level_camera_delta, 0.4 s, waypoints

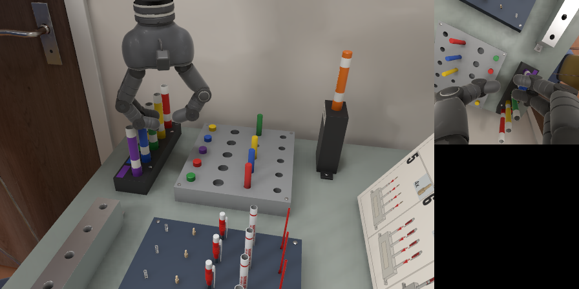R -92 315 553, 1 100 0, -99 1 -17, 21, tips 0 -23 159, 15 21 160, -15 21 160. Camera 418, 0 55 84, 100 1 0

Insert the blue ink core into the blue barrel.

R631537500500500500501t500500500i500500500m500499499
